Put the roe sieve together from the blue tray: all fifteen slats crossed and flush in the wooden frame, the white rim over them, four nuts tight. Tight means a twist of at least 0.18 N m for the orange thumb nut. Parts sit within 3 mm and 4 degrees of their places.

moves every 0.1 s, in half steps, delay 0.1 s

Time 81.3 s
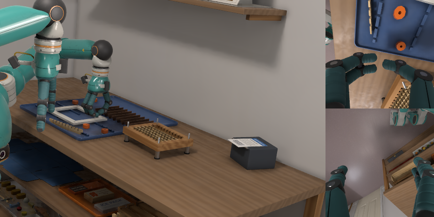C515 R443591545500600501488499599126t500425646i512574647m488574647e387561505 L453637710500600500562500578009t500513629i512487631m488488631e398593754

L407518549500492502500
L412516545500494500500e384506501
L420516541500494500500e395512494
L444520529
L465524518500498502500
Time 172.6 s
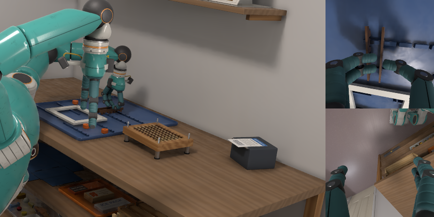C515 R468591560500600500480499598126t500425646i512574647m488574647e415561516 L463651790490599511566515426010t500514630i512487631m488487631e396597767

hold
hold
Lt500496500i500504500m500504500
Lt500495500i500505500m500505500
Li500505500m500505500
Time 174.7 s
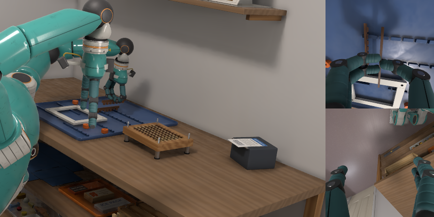C515 R468591560500600500480499598126t500425646i512574647m488574647e415561516 L466641784490599511566515426000t500509629i512493630m488493630e399596767

L551474411496502496500
L551478411
L553480411496502498500
L555482409496502498500
L553484409496502496500
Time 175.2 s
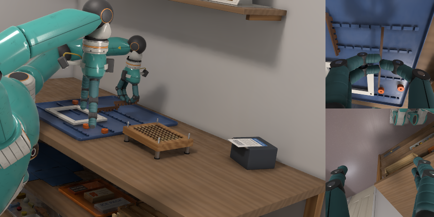C515 R468591560500600500480500598126t500425646i512574647m488574647e415561516 L480635760492599508565511425000t500509629i512493630m488493630e412594764

L553488409496502496500
L553492409496502496500
L553496409496502496500e564490466
L553498409
L553500409496502496500
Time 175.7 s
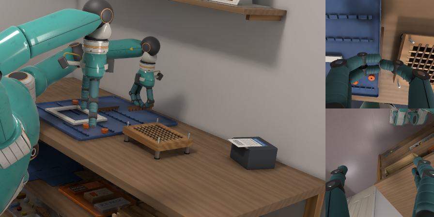C515 R468591560500600500480500598126t500425646i512574647m488574647e415561516 L495632735495600505564507423000t500509629i512493630m488493630e430593756

L555502407496502496500
L553500409496502496500
L553500409496502496500
L553500409496502496500
L549502415
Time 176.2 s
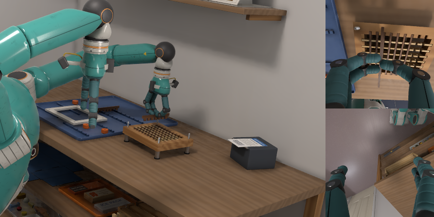C515 R468591560500600500480500598126t500425646i512574647m488574647e415561516 L509632709498600502563503422000t500509629i512493630m488493630e447593743

L538510434498502498500
L527522454
L513532477498500498500
L504536492e498512506
L500524500e494504508
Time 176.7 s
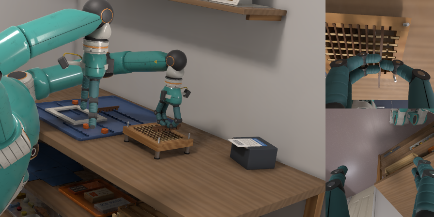C515 R468591560500600500480500598126t500425646i512574647m488574647e415561516 L518636693499600500562501422000t500509629i512493630m488493630e457595732

hold
hold
hold
L500506500506500492500
L500512500509500487500
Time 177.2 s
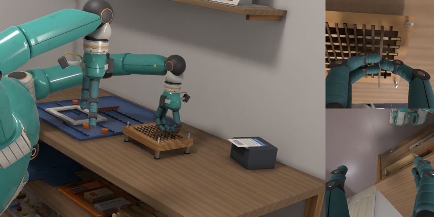C515 R468591560500600500480499598126t500425646i512574647m488574647e415561516 L518639693500600500562500422000t500509629i512493630m488493630e457596733

L498514500506500492500
L500516500
L500512500
L498508498
L498506498498500502500
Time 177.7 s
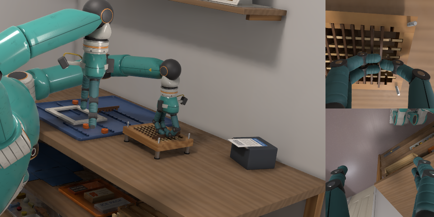C515 R468591560500600500480499598126t500425646i512574647m488574647e415561516 L518643693506600504562499422000t500509629i512493630m488493630e456597735

L500506500496500504500
L500506500494500506500
L500508500494500508500
hold
hold
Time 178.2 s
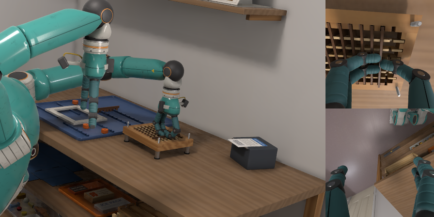C515 R468591560500600500480499598126t500425646i512574647m488574647e415561516 L518644693501600500562500422000t500509629i512493630m488493630e456598734

L498504498t500486489i500511494m500510495
Lt500495496i500504498m500504498
Lt500501500i500499500m500499500
Lt500502500i500498500m500498500
Lt500503500i500496500m500496500
Lt500503500
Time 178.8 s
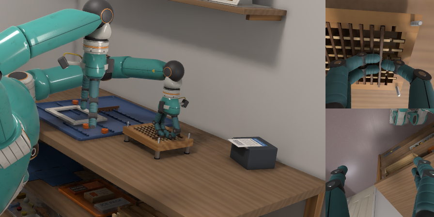C515 R468591560500600500480499598126t500425646i512574647m488574647e415561516 L518644693500600500562500422002t500511629i512492629m488492629e456598734

Li500496501m500496501
L500502500t500503500
Lm500497501
Li500497502m500497501
L500500500i500497502
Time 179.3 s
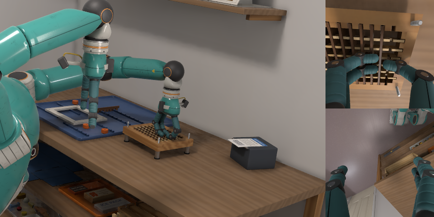C515 R468591560500600500480499598126t500425646i512574647m488574647e415561516 L518644693500600500562500422007t500514629i512490629m488489629e456598734

hold
L500496500i500497502m500498502
L500478500t500500501
L500460500i500499501m500501500
L496448506t500499501m500501500
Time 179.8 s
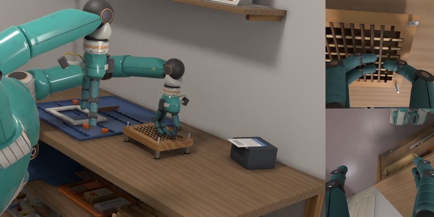C515 R468591560500600500480499598126t500425646i512574647m488574647e415561516 L518641693501600500562500422011t500515629i512487631m488487631e456597734

L491450517t500499500
L474468544
L460492568
L451504583500498500500
L447506589
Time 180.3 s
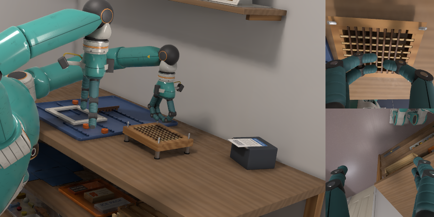C515 R468591560500600501480499598126t500425646i512574647m488574647e415561516 L512633704501600500562499422009t500514630i512487631m488488631e451593739

L445506591500498502500
L445506591
L447506591e427498548
L447508591
L445508591500498500500
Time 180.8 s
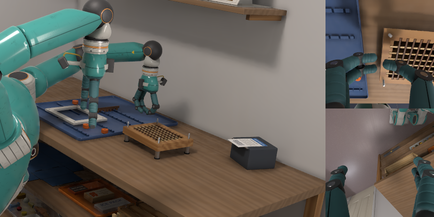C515 R468591560500600501480499598126t500425646i512574647m488574647e415561516 L497635729501600500563500423009t500514630i512487631m488488631e432595756

L445510589
L447508589500498502500
L447510591
L447510589
L447510591500498500500
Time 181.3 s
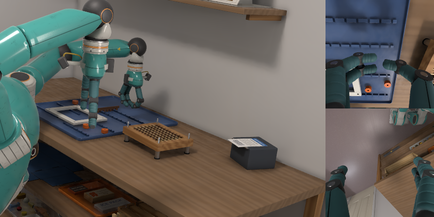C515 R468591560500600501480499598126t500425646i512574647m488574647e415561516 L482637754500600500564500424009t500514630i512487631m488488631e412596764

L447510589
L445510591
L445510591
L447510589502498500500
L449510585
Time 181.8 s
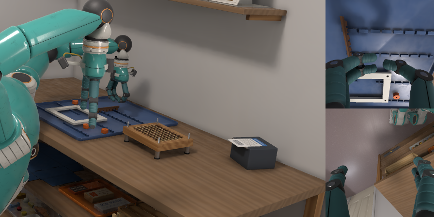C515 R468591560500600501480499598126t500425646i512574647m488574647e415561516 L467640779500600499565499424009t500514630i512487631m488488631e396595767

L454510577
L467514556500498500500
L480520533
L491514517
hold
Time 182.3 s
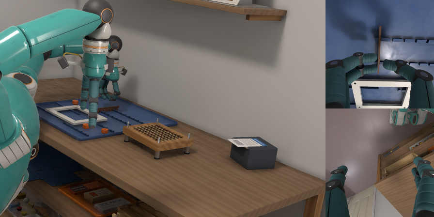C515 R468591560500600501480499598126t500425646i512574647m488574647e415561516 L458644795500600499566499425009t500514630i512487631m488488631e389595766

hold
hold
hold
L500514498
L500526498
L500530500500498500500
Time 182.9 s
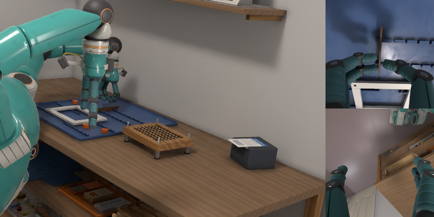C515 R468591560500600500480499598126t500425646i512574647m488574647e415561516 L458646795500600500566500425009t500514630i512487631m488488631e389595766

L500530500
L500528500
L500522500
L500512500
hold
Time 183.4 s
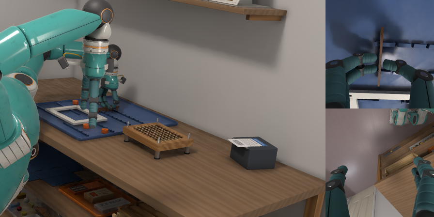C515 R468591560500600500480499598126t500425646i512574647m488574647e415561516 L458653795500600500567500426009t500514630i512487631m488488631e389595767

hold
Lt500496500i500505500m500504500
Lt500495500m500505500
Li500506500m500505500
Lt500496500i500506500m500505500
Lt500498498i500503498m500503498
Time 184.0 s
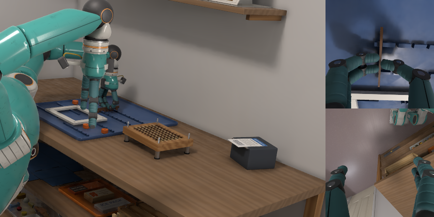C515 R468591560500600500480499598126t500425646i512574647m488574647e415561516 L458653795500600500567500426001t500510630i512492631m488492631e389595767

Lt500490492i500508494m500508494
Lt500484486i500513489m500513490
Lt500483486i500514490m500514490
Lt500482487i500515490m500515490
Lm500515491
hold
Lt500483487m500515490
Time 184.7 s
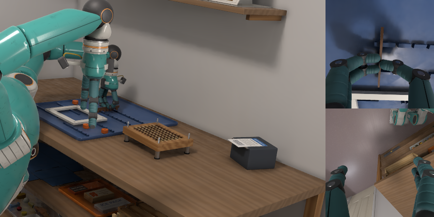C515 R468591560500600500480499598126t500425646i512574647m488574647e415561516 L458653795500600500567500426000t500509629i512493630m488493630e389595767

hold
L500496500
L500480500
L502460498
L505450490
L513452477
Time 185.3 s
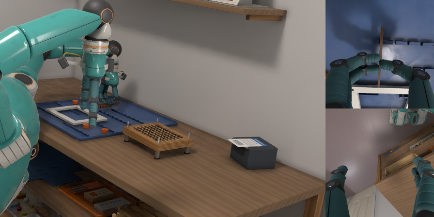C515 R468591560500600500480499598126t500425646i512574647m488574647e415561516 L458647794500600500567499426000t500509629i512493630m488493630e389595766

L529464454
L544474429
L551480415500502502500
L553480411
L553480411500502500500
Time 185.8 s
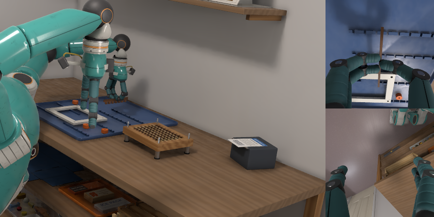C515 R468591560500600500480500598126t500425646i512574647m488574647e415561516 L468639777500600500566500425000t500509629i512493630m488493630e395595767

L553480413
L555482413498502500500e562500490
L555484411498502500500
L555484409
L555488409500502500500
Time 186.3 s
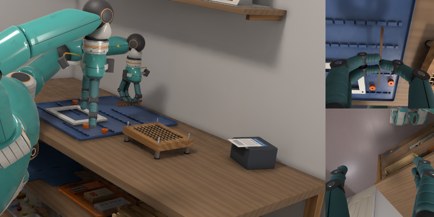C515 R468591560500600500480500598126t500425646i512574647m488574647e415561516 L483634753500600500565500424000t500509629i512493630m488493630e410596765

L555492411
L555494411498502500500
L555496409
L555500409500502500500
L555500409e565486452
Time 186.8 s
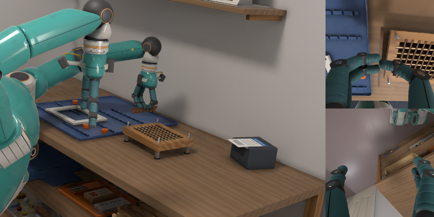C515 R468591560500600500480500598126t500425646i512574647m488574647e415561516 L498632728499600500564500423000t500509629i512493630m488493630e431597757

L555500411500502498500e561474446
L555498411
L553502409
L553502411500502500500
L551502417
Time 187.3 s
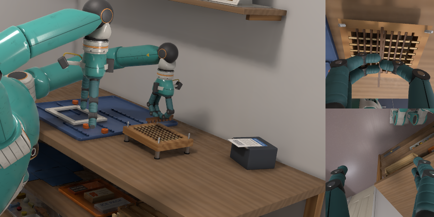C515 R468591560500600500480500598126t500425646i512574647m488574647e415561516 L513632703500600500563500422000t500509629i512493630m488493630e449594741

L540510434
L525522454
L513534477
L506536494
L502524500
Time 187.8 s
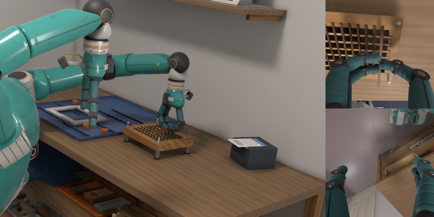C515 R468591560500600500480500598126t500425646i512574647m488574647e415561516 L521637690499600500562501422000t500509629i512493630m488493630e459596728

hold
L498500500
hold
L500500500500502498500
L500504500504502494500
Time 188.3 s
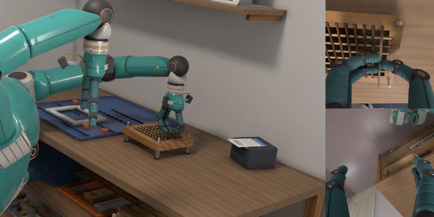C515 R468591560500600500480499598126t500425646i512574647m488574647e415561516 L521639690500600500562500422000t500509629i512493630m488493630e459598729

L502508502507500488500
L502512502
L500516500504500498500
L500512498502500500500
L498506498
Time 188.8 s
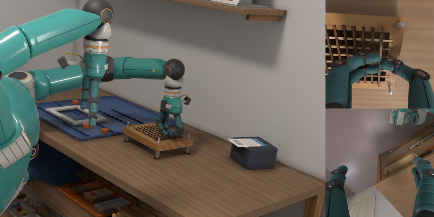C515 R468591560500600500480499598126t500425646i512574647m488574647e415561516 L521642690506600504562500421000t500509629i512493630m488493630e459598731

L498504500498500502500
L498506500494500506500
L500508500494500508500
L502510500494500506500
hold
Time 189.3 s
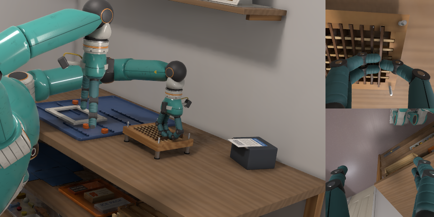C515 R468591560500600500480499598126t500425646i512574647m488574647e415561516 L521644690501600501562500421000t500509629i512493630m488493630e459599731

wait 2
Lt500487491i500512493m500512492
Lt500495497i500504498m500505498
Lt500501500i500499500m500499500
Lt500502500i500498500m500498500
Lt500503500i500496500m500496500
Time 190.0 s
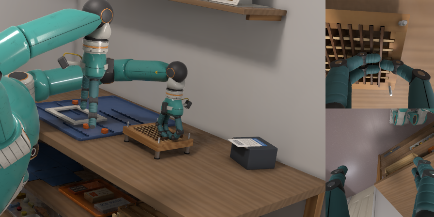C515 R468591560500600500480499598126t500425646i512574647m488574647e415561516 L521644690501600500562499421000t500509629i512493630m488493630e459600730

Lt500503499i500496500m500496500
Lt500503500
Li500497501m500497501
hold
Lt500502501i500498501m500498501
Li500498501
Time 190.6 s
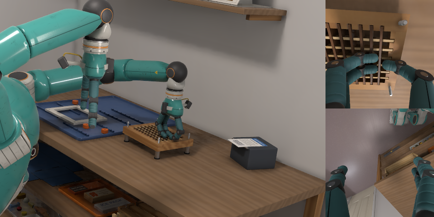C515 R468591560500600500480499598126t500425646i512574647m488574647e415561516 L521644690501600500562499421007t500513628i512489630m488489630e459600731

L500500502m500498501
L500496502
L500478500i500498501
L500460500t500499500i500499500
L494450504m500501500
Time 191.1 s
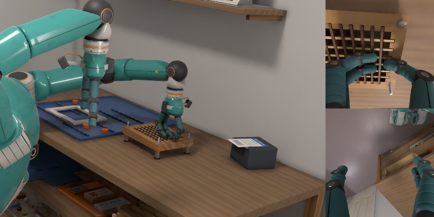C515 R468591560500600500480499598126t500425646i512574647m488574647e415561516 L521642690501600500562499421010t500515629i512487631m488487631e459599730

L485450511500496500500t500499500i500501500
L462468530500480502500
L441490548500466502500e451488561
L425504562500460500500
L420506565500458500500
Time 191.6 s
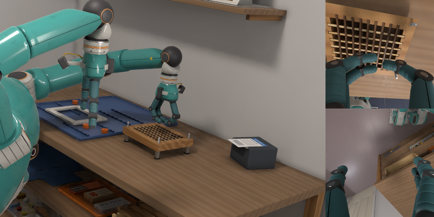C515 R468591560499600501480499598126t500425646i512574647m488574647e415561516 L513633696501600500572500431009t500514629i512488631m488488630e453594737

L420506565498458502500m500499500
L418504567500458502500
L418506565500460502500
L418506565500460502500
L418506565500458502500
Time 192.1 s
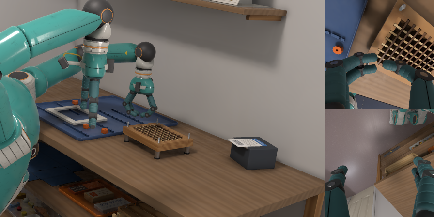C515 R468591560500600501480499598126t500425646i512574647m488574647e415561516 L491634714501600500593499464009t500514629i512488631m488487631e431594756

L420508567500456502500
L420510565498456502500
L420510565500456502500
L418510567500458500500
L420510565500458500500
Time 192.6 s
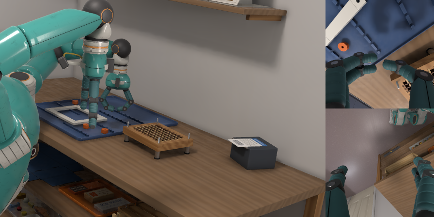C515 R468591560500600501480499598126t500425646i512574647m488574647e415561516 L468637732500600500600500505009t500514629i512488631m488487631e403594766

L418510565500458502500
L420510565500460502500e401502490
L418510567500458502500e399502482
L420510565500458500500e404500475
L423510561500460500500
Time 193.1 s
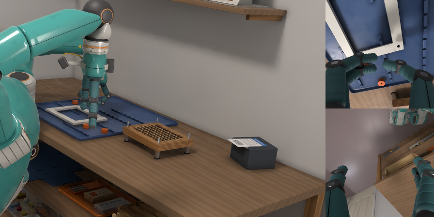C515 R468591560499600501480499598126t500425646i512574647m488574647e415561516 L446640750500600500590500544009t500514629i512488631m488487631e373593764

L431510556500464500500
L452516539500476502500
L475520521500486502500
L490514509
hold
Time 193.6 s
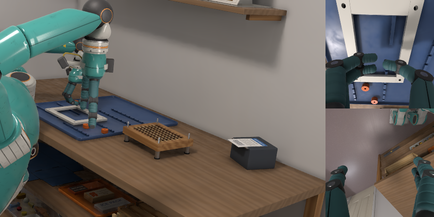C515 R468591560500600501480499598126t500425646i512574647m488574647e415561516 L431644763500600499575500566009t500514629i512488631m488487631e356592757

L500500500
hold
Lt500500501i500499501
Lt500511508i500489508m500489508
Lt500540514i500460515m500460515
Lt500571505i500432508m500429507
Lt500573490i500428493m500426492
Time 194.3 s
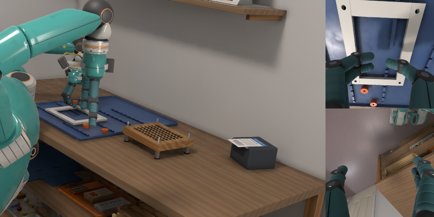C515 R468591560500600500480499598126t500425646i512574647m488574647e415561516 L430644763500600499574500567034t500526638i512475640m488475640e356592757

Lt500550483i500449484m500450484
Li500472484m500474485
Lt500509493
hold
L500502500t500496504i500505503m500505503
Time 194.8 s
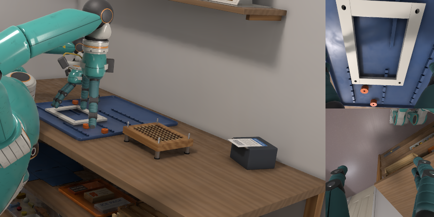C515 R468591560500600500480499598126t500425646i512574647m488574647e415561516 L430644763500600499574500567126t500600627i512401630m488399630e356592757

L500516498t500495504m500511506
L498530496502498500500t500495504i500506503m500505503
L498534496t500495504i500505503m500505502e496504498
L500530496m500503501e496506500
L500526498t500497504m500503502
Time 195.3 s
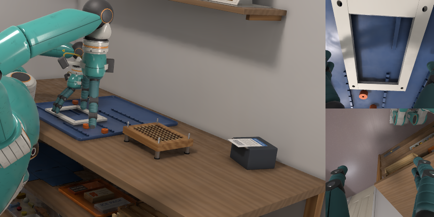C515 R468591560500600500480499598126t500425646i512574647m488574647e415561516 L430649762500600500574500568126t500596631i512407634m488406634e355592757

L500522500t500497502i500504503m500503502
Lt500499501i500501501m500500501
L500504500
Li500499499
Lt500495504i500506504m500506504
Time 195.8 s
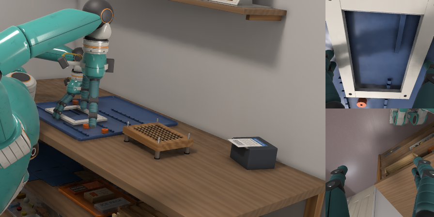C515 R468591560500600500480499598126t500425646i512574647m488574647e415561516 L430654762500600500574500568126t500592634i512410636m488409636e355593757

Lt500494504m500507505
Lt500494505m500507505
Lt500498502i500505504m500506504
Lt500496503i500503502m500504502
Lt500487506i500510504m500510504
Lt500477509i500516506m500517506
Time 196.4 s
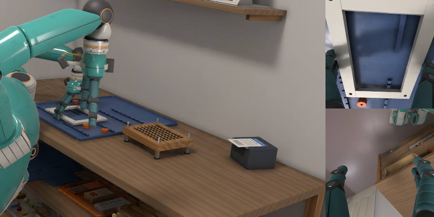C515 R468591560500600500480499598126t500425646i512574647m488574647e415561516 L430654762500600500574500568126t500587638i512416640m488416640e355593757

Lt500475509i500518507m500519507
Lt500475510i500519508m500519508
Lm500519508
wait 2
L500486500
L500470500
L504460498
L510460493
